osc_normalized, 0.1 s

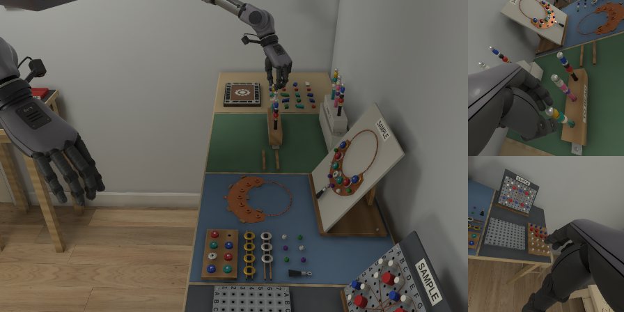R 431 -399 373, 0 0 -100, 100 0 0, 96, tips 15 -12 123, 26 105 124, 5 106 125, -16 106 122, -40 102 103. L 369 542 156, -1 0 -100, -89 45 1, 21, tips 15 -29 124, 22 -65 126, 5 -65 125, -11 -40 64, -27 -38 58. Base. Camera 942 -742 777, -42 72 -55, 87 49 -1

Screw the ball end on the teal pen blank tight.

[0.000, 0.000, 0.000, 0.000, 0.000, 0.000, -1.00, 0.000, 0.000, 0.000, 0.000, 0.000, 0.000, 0.000, 0.000, 0.000, 0.000, 0.000, 0.000, 0.000, 0.000, 0.000, 0.000, -0.001, 0.006, -0.004, -0.003, 0.107, 0.56, 0.000, 0.000, 0.000, 0.000, 0.000, 0.000, 0.000, 0.000, 0.000, 0.000, 0.000, 0.000, 0.000, 0.000, 0.000, 0.000, 0.000, 0.000]
